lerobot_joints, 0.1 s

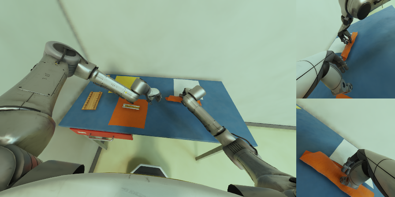R joints 26 29 -33 97 10 -72 47, 686 -235 162, 6 -1 -100, 100 -7 6, 14, tips 16 36 134, 25 65 135, 7 66 136, -11 66 131. L joints 84 42 -114 110 25 -30 79, 587 8 211, -1 1 -100, -65 76 1, 41, tips 14 -22 134, 25 -80 136, 7 -79 136, -11 -80 132. Torso joints 850. Base. Head 6 50. Camera 133 8 796, 64 7 -77, 11 -99 0
{"right_j1.pos": 25.6, "right_j2.pos": 29.0, "right_j3.pos": -33.5, "right_j4.pos": 97.1, "right_j5.pos": 9.9, "right_j6.pos": -72.0, "right_j7.pos": 46.8, "right_grip.pos": 13, "right_thumb_x.pos": 16.1, "right_thumb_y.pos": 35.9, "right_thumb_z.pos": 134.3, "right_index_x.pos": 24.7, "right_index_y.pos": 65.5, "right_index_z.pos": 135.4, "right_middle_x.pos": 6.7, "right_middle_y.pos": 65.8, "right_middle_z.pos": 135.7, "right_ring_x.pos": -11.3, "right_ring_y.pos": 66.2, "right_ring_z.pos": 131.4, "left_j1.pos": 83.8, "left_j2.pos": 41.9, "left_j3.pos": -114.0, "left_j4.pos": 109.6, "left_j5.pos": 25.5, "left_j6.pos": -30.0, "left_j7.pos": 79.2, "left_grip.pos": 40, "left_thumb_x.pos": 13.9, "left_thumb_y.pos": -22.2, "left_thumb_z.pos": 134.1, "left_index_x.pos": 24.9, "left_index_y.pos": -79.9, "left_index_z.pos": 135.5, "left_middle_x.pos": 6.8, "left_middle_y.pos": -79.1, "left_middle_z.pos": 135.7, "left_ring_x.pos": -11.5, "left_ring_y.pos": -80.5, "left_ring_z.pos": 131.7, "t1.pos": 849.7, "forward.pos": 0.0, "left.pos": 0.0, "turn_left.pos": 0.0, "pan.pos": 6.0, "tilt.pos": 50.1}

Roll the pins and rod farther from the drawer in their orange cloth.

{"right_j1.pos": 25.7, "right_j2.pos": 29.2, "right_j3.pos": -33.2, "right_j4.pos": 98.2, "right_j5.pos": 10.1, "right_j6.pos": -73.1, "right_j7.pos": 46.8, "right_grip.pos": 16, "right_thumb_x.pos": 16.1, "right_thumb_y.pos": 34.9, "right_thumb_z.pos": 134.3, "right_index_x.pos": 24.7, "right_index_y.pos": 66.5, "right_index_z.pos": 135.4, "right_middle_x.pos": 6.7, "right_middle_y.pos": 66.8, "right_middle_z.pos": 135.7, "right_ring_x.pos": -11.3, "right_ring_y.pos": 67.2, "right_ring_z.pos": 131.4, "left_j1.pos": 83.8, "left_j2.pos": 42.0, "left_j3.pos": -114.0, "left_j4.pos": 109.6, "left_j5.pos": 25.4, "left_j6.pos": -30.0, "left_j7.pos": 79.2, "left_grip.pos": 40, "left_thumb_x.pos": 14.2, "left_thumb_y.pos": -22.7, "left_thumb_z.pos": 134.1, "left_index_x.pos": 24.9, "left_index_y.pos": -80.0, "left_index_z.pos": 135.5, "left_middle_x.pos": 6.8, "left_middle_y.pos": -78.6, "left_middle_z.pos": 135.6, "left_ring_x.pos": -11.4, "left_ring_y.pos": -79.7, "left_ring_z.pos": 131.6, "t1.pos": 849.7, "forward.pos": 0.0, "left.pos": 0.0, "turn_left.pos": 0.0, "pan.pos": 6.1, "tilt.pos": 50.1}
